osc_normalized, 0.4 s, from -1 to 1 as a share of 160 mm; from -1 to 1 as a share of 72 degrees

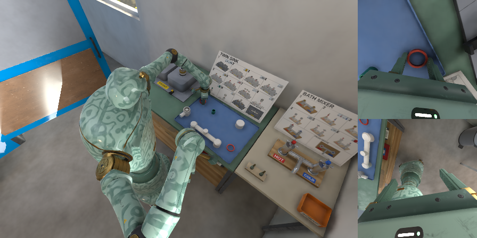R 366 -189 381, 0 0 -100, 0 -100 0, 110. L 446 474 17, 0 0 -100, -11 99 0, 51. Base. Camera 367 -426 1067, -8 56 -83, 100 10 -3

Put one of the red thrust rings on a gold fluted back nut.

[0.000, 0.000, 0.000, 0.000, 0.000, 0.000, -1.00, -0.141, 0.131, 0.322, 0.001, -0.001, 0.074, 0.22, 0.000, 0.000, 0.000]
